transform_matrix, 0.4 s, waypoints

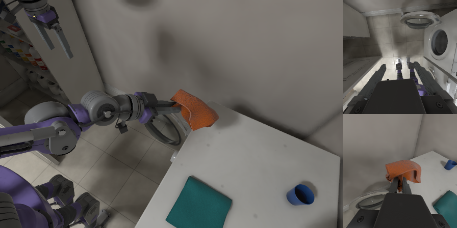R 447 -396 1046, 72 -46 -52, -56 -82 -6, 11. L 426 52 1096, 0 0 -100, 0 -100 0, 80. Camera 123 -547 1527, 51 26 -82, 49 -87 3
right matrix: 0.401 -0.564 0.722 0.447 -0.337 -0.823 -0.457 -0.396 0.852 -0.060 -0.520 1.046; gripper: 0.011
left matrix: 1.000 0.000 0.000 0.426 0.000 -1.000 0.001 0.052 0.000 -0.001 -1.000 1.096; gripper: 0.080

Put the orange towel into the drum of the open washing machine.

right matrix: 0.371 -0.755 0.541 0.431 -0.543 -0.649 -0.533 -0.289 0.753 -0.096 -0.651 0.942; gripper: 0.006
left matrix: 1.000 0.000 0.001 0.426 0.000 -1.000 0.000 0.052 0.001 0.000 -1.000 1.096
